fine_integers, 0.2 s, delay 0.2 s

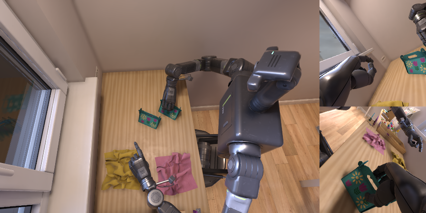R 327 -136 880, 6 5 -100, -13 99 4, 40, tips 16 21 124, 21 77 125, 4 74 126, -13 73 122, -28 97 106. L 440 215 958, 45 -55 -70, -45 54 -71, 0, tips 33 -78 94, 29 -110 122, 5 -40 64, -10 -38 58, -22 -38 55. Base. Camera 329 373 1861, 5 -44 -90, -98 -19 3
32748,-13572,87992,-1999,30731,655,3963,1563,2114,12443,2114,7722,12547,434,7430,12557,-1333,7297,12158,-2813,9699,10581,44038,21517,95754,-9095,25261,-10524,0,3283,-7772,9423,2863,-11001,12154,535,-4003,6370,-997,-3800,5835,-2216,-3762,5459,0,0,0

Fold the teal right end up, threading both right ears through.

32744,-13576,87990,-1998,30735,654,5259,1536,1399,12476,2114,8022,12547,436,8103,12582,-1235,8105,12164,-2784,9990,10481,44043,21514,95755,-9093,25259,-10525,0,3282,-7767,9419,2935,-10975,12158,538,-4006,6362,-1000,-3805,5823,-2199,-3803,5460,-2,3,-2
